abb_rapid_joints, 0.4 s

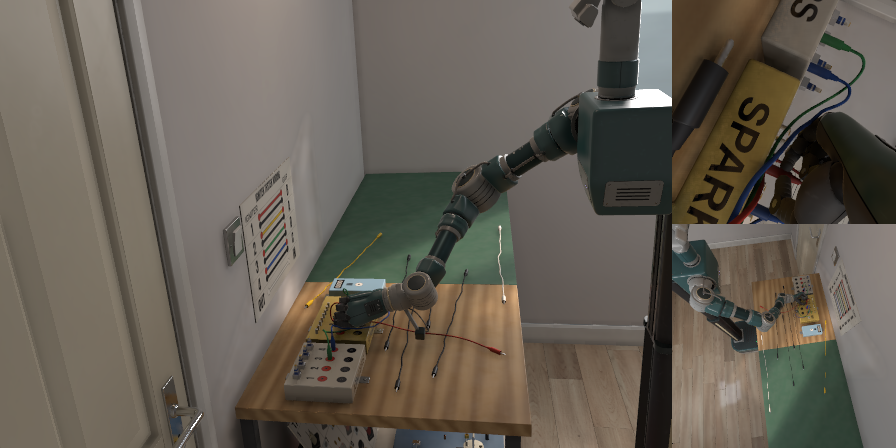R joints 55 17 -103 70 151 57 -142, 666 -32 63, 77 -54 -33, 57 82 -2, 0, tips 17 36 107, 18 55 109, 7 44 66, -10 42 58, -22 42 51. Torso joints 875. Base. Camera 318 1413 851, 21 -91 -34, -98 -20 -8
MoveAbsJ [54.6,17.3,-103.2,69.8,151.4,57.5,-141.6], vmax, fine, tool0;
g_MoveTo 0.0;
Set_thumb [16.9,36.4,106.5];
Set_index [18.5,55.5,108.8];
Set_middle [6.6,44.2,65.6];
Set_ring [-9.8,41.7,58.1];
Set_little [-22.1,41.6,51.4];
Set_torso [874.6];
Set_base [0.0,0.0,0.0];

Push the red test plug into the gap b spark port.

MoveAbsJ [55.3,18.6,-102.1,72.3,152.8,57.5,-142.0], vmax, fine, tool0;
g_MoveTo 6.0;
Set_thumb [17.6,31.9,106.3];
Set_index [18.0,61.6,107.7];
Set_middle [6.6,43.7,74.2];
Set_ring [-9.8,40.0,63.7];
Set_little [-21.1,38.7,59.1];
